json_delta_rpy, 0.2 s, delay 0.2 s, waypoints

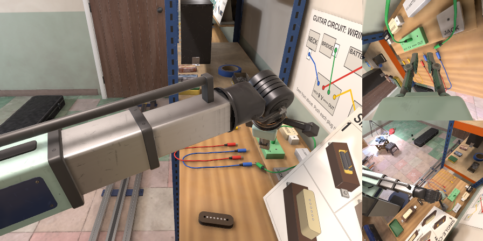R 167 -776 109, 36 -42 -83, -57 61 -56, 22. Base. Camera -259 -369 510, 79 -30 -53, -37 -93 -1

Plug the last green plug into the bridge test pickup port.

{"arm": {"position": {"x": -25.1, "y": 4.5, "z": -40.0}, "rotation": {"roll": 35.6, "pitch": -6.8, "yaw": -49.3}, "grip": 0.46}, "base": {"forward": -0.2, "left": -0.2, "turn_left": 0.0}}
